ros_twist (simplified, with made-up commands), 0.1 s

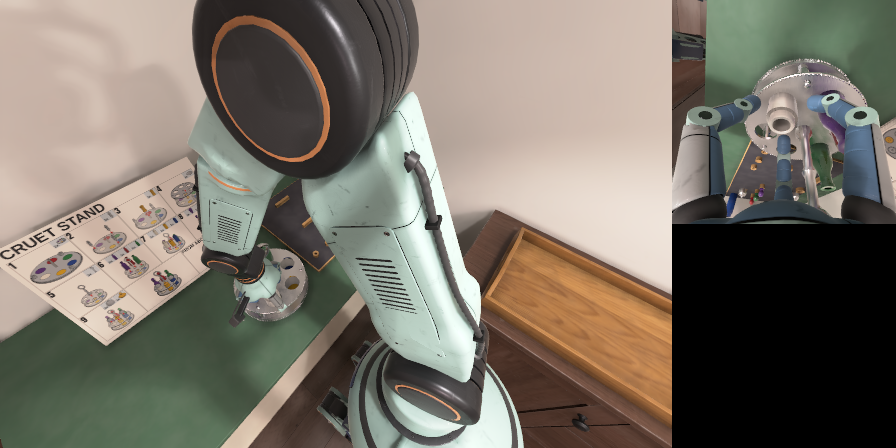R 320 55 889, 3 -11 -99, 100 -8 4, 60, tips 0 -38 147, 33 19 146, -33 19 146. Base. Camera 23 153 1503, 41 -47 -78, -76 -65 0

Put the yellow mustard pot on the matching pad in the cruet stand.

twist: {linear: {x: 0.002, y: 0.008, z: 0.120}, angular: {x: 0.00, y: 0.00, z: 0.00}}
gripper: {position: 0.060}
thumb: {thumb_x: 0.000, thumb_y: 0.000, thumb_z: 0.000}
index: {index_x: 0.000, index_y: 0.000, index_z: 0.000}
middle: {middle_x: 0.000, middle_y: 0.000, middle_z: 0.000}
cmd_vel: {linear: {x: 0.000, y: 0.000}, angular: {z: 0.00}}
